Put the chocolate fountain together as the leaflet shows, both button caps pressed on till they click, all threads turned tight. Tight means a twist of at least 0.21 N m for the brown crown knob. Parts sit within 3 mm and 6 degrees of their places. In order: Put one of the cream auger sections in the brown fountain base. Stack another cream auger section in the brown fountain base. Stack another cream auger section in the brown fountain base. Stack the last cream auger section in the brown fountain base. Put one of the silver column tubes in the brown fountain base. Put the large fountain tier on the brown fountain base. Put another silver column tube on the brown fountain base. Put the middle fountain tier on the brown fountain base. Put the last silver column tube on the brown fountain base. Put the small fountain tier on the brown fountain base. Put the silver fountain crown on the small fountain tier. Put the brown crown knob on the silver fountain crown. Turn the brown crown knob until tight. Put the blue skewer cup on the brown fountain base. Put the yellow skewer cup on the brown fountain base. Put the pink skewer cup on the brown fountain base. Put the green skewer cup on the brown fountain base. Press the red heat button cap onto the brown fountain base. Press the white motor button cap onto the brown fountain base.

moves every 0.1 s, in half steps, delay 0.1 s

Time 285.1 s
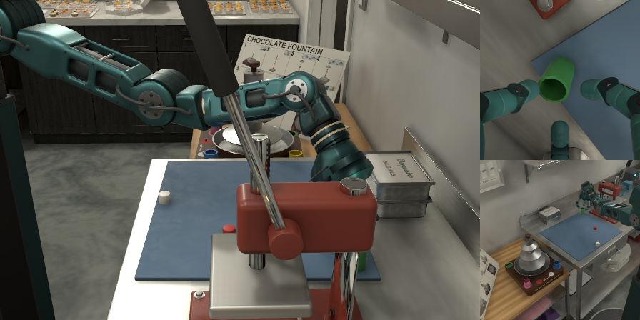C525 R548623442525597499457512589046t500469652i527516653m473515653e464579482

hold
hold
hold
hold
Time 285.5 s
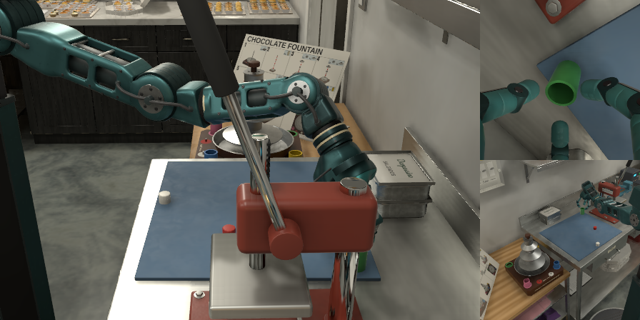C525 R549623440526597499457512589046t500469652i527516653m473515653e465576481

hold
R502510501
R504522501
R504532501497500500500
R503532500
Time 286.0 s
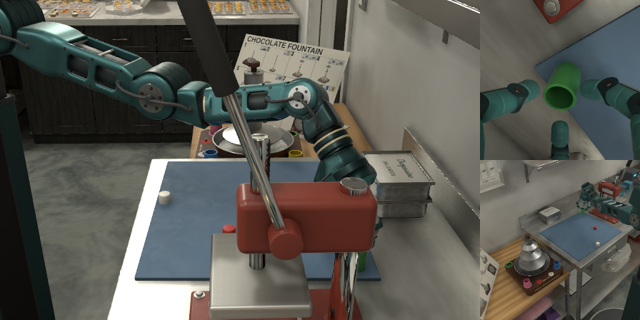C525 R549627441526597498457513589046t500469652i527516653m473515653e465575481

R500530500500500500500
R500520500
hold
R500502500
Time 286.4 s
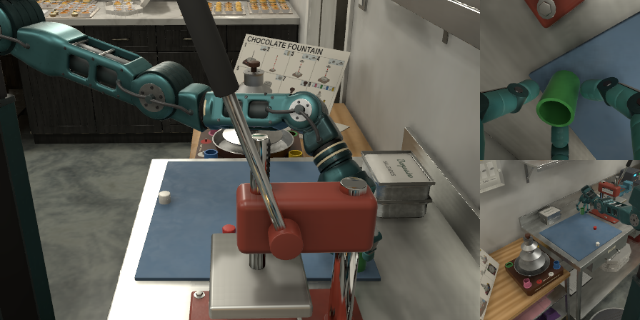C525 R549631441526597498457513589046t500469652i527516653m473515653e465575481

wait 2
Rt500505500i495497500m505497500
hold
Rt500505500m505497500
Rt500505500i495497500m505497500
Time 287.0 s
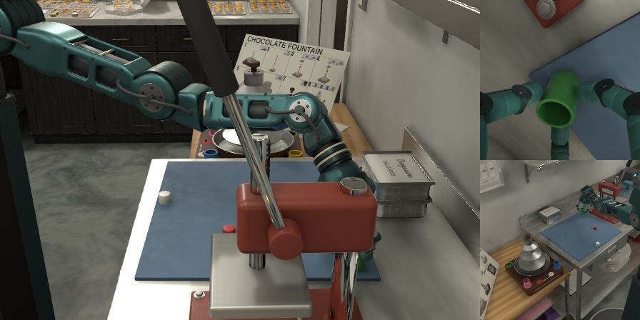C525 R549631441526597498457513589036t500473653i523513653m477513653e465575481

Rt500502500i495497500m502499500
Rt500500499i495497500m501500500
Rt500503499i497498499m504497498
Rt500507497i494496496m509495496
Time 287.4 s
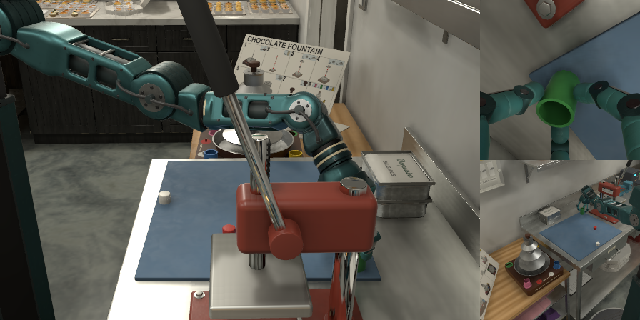C525 R549631441526597498457513589034t500473652i520512653m478513653e465575481

Rt500509498i493496496m510494496
hold
R499492502t500507498m509494496
R499480502m509494496
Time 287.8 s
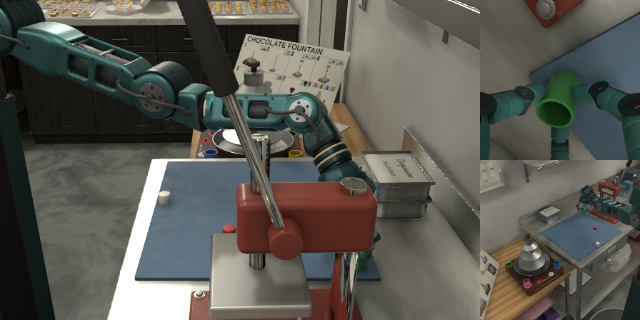C525 R549631441526597498457513589032t500475653i520511652m479512653e465576481

R493472515i493496497m509494496
R481470534500498500500
R468474559500496500500t500508497i492495497m510493496
R458470580500494500500t500509496i491495496m511493495
